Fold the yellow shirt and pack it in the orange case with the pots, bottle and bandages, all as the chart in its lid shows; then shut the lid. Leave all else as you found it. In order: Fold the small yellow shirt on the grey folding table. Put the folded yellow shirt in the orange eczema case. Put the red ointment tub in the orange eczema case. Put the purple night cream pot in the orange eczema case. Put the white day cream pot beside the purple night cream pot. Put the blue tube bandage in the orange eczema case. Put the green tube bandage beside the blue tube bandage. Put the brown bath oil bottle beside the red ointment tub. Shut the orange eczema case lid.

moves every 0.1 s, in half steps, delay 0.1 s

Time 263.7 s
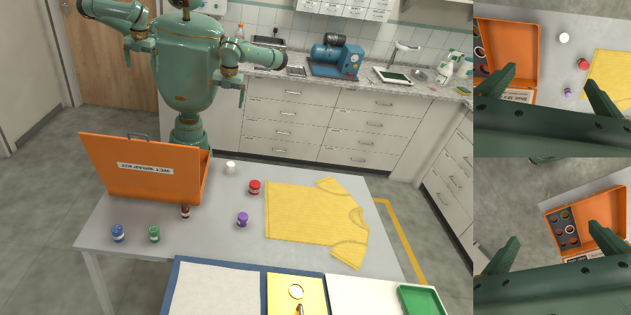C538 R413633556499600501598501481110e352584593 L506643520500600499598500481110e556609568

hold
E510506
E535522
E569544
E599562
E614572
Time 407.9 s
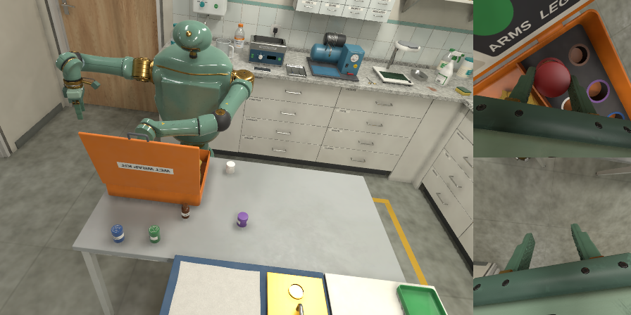C538 R353678528500600500529500404059e325645591 L419716479475594478434500575051e501660515

hold
hold
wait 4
L500496502
hold
hold
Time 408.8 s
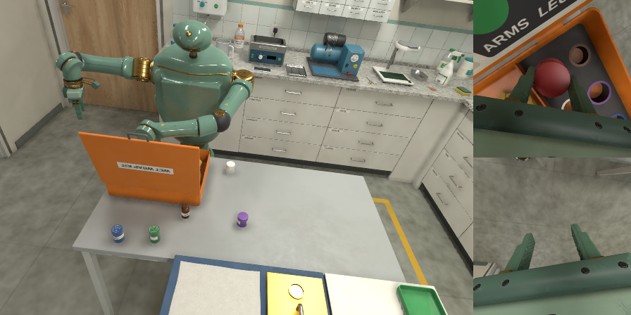C538 R353678528500600500529500404059e325645591 L419717479475594477434500575051e500661515

hold
L502500502
L500506502
L500508502
L500508502
L502508502
L502510502
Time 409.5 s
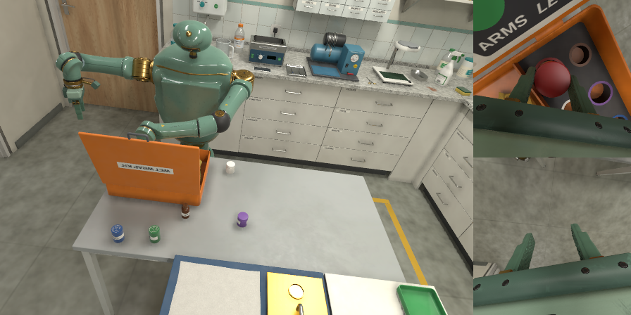C538 R353678528500600500529500404059e325645591 L419719479475594477434500575051e500662516

L500510502
L500508500
L500508500
L500508502
L500508502
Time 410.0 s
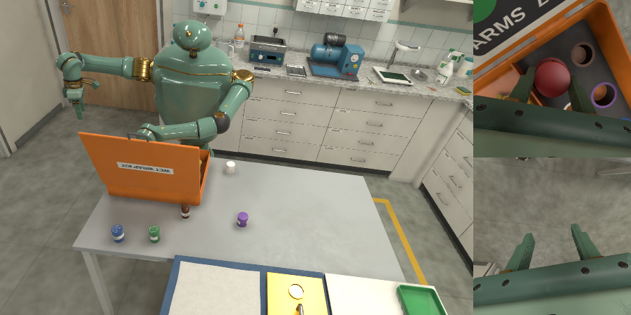C538 R353678528500600500529500404059e325645591 L419722479475594477434500575051e500664516

L500508502
L500508500
L502508500
L502508502
L500510502
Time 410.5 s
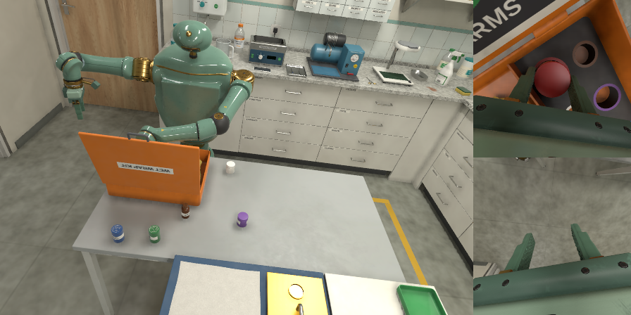C538 R353678528500600500529500404059e325645591 L419725479475594477434500575051e500665516

L500508500
L500508500
L500510500
L500500500
hold
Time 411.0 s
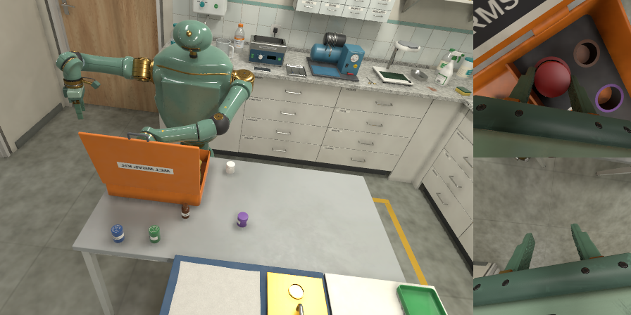C538 R353678528500600500529500404059e325645591 L419726479475594477434501575051e500666517

hold
hold
hold
hold
L500500500500500500510
L500500500500500500506
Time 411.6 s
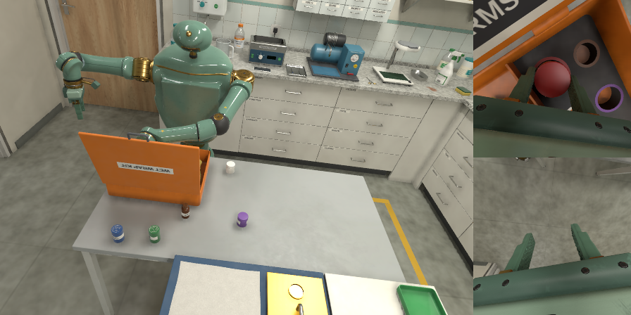C538 R353678528500600500529500404059e325645591 L419726479475594477434500575051e500666517

hold
hold
hold
hold
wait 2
L500482502
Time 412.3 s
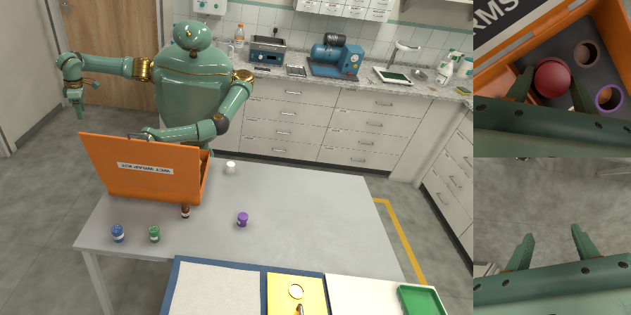C538 R353678528500600500529500404059e325645591 L419726479475594477434500575057e499666517

L500462502
L502442500
L506430504
L521430511500496502500
L539440522500492502500
